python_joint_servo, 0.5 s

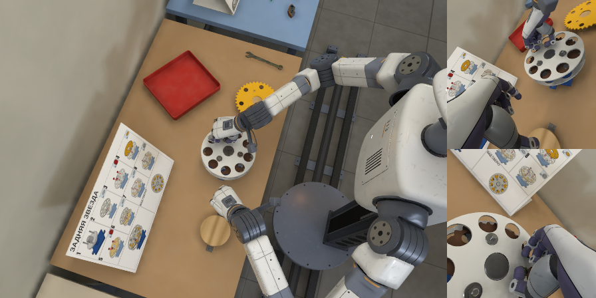R joints 37 22 -57 100 19 -74 42, 546 -31 109, 0 -1 -100, 96 29 0, 9, tips 18 30 106, 18 64 108, 7 44 74, -10 40 66, -21 39 60. L joints 25 56 -34 125 57 -66 8, 459 198 197, 0 -1 -100, -76 65 0, 48, tips 15 -4 124, 15 -90 126, 6 -44 74, -10 -40 66, -21 -39 60. Torso joints 823. Base. Camera 446 436 1321, 7 -34 -94, -95 -29 4
right.servo_j([0.647, 0.390, -0.997, 1.749, 0.328, -1.290, 0.739])
right.gripper.move(0.009)
right.move_thumb(0.018, 0.030, 0.106)
right.move_index(0.018, 0.064, 0.108)
right.move_middle(0.007, 0.044, 0.074)
right.move_ring(-0.010, 0.040, 0.066)
right.move_little(-0.021, 0.039, 0.060)
left.servo_j([0.438, 0.972, -0.602, 2.174, 0.988, -1.160, 0.148])
left.gripper.move(0.048)
left.move_thumb(0.015, -0.004, 0.124)
left.move_index(0.015, -0.090, 0.126)
left.move_middle(0.006, -0.044, 0.074)
left.move_ring(-0.010, -0.040, 0.066)
left.move_little(-0.021, -0.039, 0.060)
torso.move(0.823)
base.move(0.000, 0.000, 0.000)

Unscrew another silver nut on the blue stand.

right.servo_j([0.625, 0.424, -0.986, 1.791, 0.325, -1.293, 0.739])
right.move_thumb(0.017, 0.030, 0.106)
right.move_index(0.017, 0.064, 0.108)
right.move_middle(0.007, 0.044, 0.073)
right.move_little(-0.021, 0.039, 0.059)
left.servo_j([0.432, 0.980, -0.597, 2.177, 0.993, -1.152, 0.145])
left.gripper.move(0.049)
left.move_thumb(0.015, -0.003, 0.125)
left.move_little(-0.021, -0.039, 0.059)
base.move(0.000, 0.000, -0.001)
